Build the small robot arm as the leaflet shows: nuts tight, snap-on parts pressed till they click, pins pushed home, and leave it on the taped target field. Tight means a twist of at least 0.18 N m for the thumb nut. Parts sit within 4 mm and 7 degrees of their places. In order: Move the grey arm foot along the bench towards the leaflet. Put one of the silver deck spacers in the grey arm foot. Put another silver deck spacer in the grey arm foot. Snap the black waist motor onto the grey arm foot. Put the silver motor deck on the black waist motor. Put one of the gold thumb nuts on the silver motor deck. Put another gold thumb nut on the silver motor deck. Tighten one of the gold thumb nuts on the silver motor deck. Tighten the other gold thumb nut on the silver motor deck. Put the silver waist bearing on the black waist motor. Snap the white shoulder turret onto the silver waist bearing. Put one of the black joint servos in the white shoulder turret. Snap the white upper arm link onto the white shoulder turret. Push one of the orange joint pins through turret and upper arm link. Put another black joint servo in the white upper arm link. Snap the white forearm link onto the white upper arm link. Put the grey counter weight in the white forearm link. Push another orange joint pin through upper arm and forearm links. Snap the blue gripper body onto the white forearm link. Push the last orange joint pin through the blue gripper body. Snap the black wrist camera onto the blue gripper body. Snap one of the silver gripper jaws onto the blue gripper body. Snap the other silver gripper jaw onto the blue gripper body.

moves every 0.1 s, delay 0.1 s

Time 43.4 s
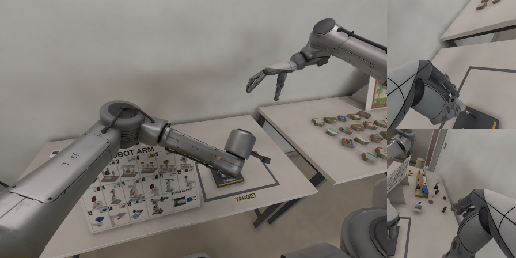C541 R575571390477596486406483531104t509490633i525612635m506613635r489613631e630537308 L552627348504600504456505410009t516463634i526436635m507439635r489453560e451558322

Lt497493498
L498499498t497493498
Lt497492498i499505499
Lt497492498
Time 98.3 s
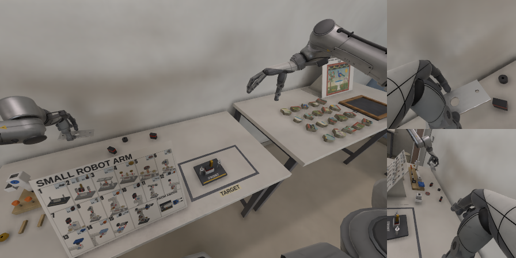C541 R575571390477596486406483531104t509490633i525612635m506613635r489613631e631538309 L366609369506600504541501409027t515479623i517419624m507452568r489454560e352530261

L556498518t502481495
L555498519501500498500t502481495
L555498520501500498500t502481495e520506537
L555499520501500498500t502481495e523505538
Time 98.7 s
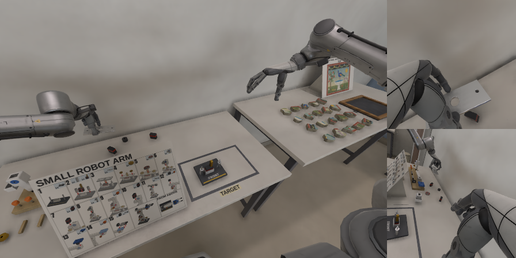C541 R575571390477596486406483531104t509490633i525612635m506613635r489613631e630537308 L389609377509599505540501408027t515479623i517419624m507452568r489454560e358532273

L556498520501500498500t502481495e526503538
L555499518501500498500t502481495e527504536
L556499517501500498500t502481495
L556498514t502481495
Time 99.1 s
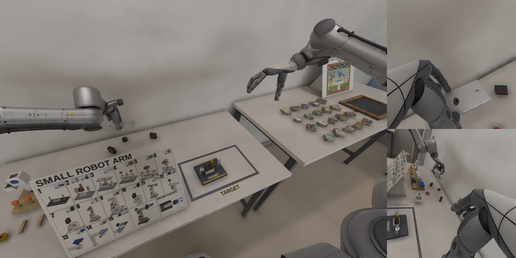C541 R575571390477596486406483531104t509490633i525612635m506613635r489613631e630537308 L412609385512599505540500408027t515479623i517419624m507452568r489454560e367532287

L556498511501500498500t502481495
L557497509t502481495e533503530
L557497506501501498500t502481495e535502529
L558496502502501498500t502481495e534503526
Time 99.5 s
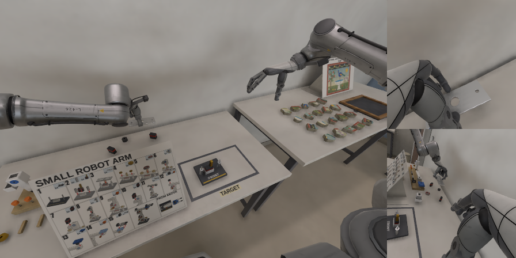C541 R575571390477596486406483531104t509490633i525612635m506613635r489613631e630537308 L436608391514599506541500409027t515479623i517419624m507452568r489454560e379535300

L557496498502500498500t502481495e533504523
L557495492501500498500t502481495e533503521
L557494488501500498500t502481495e533502519
L555493482501500498500t502481495e533499517
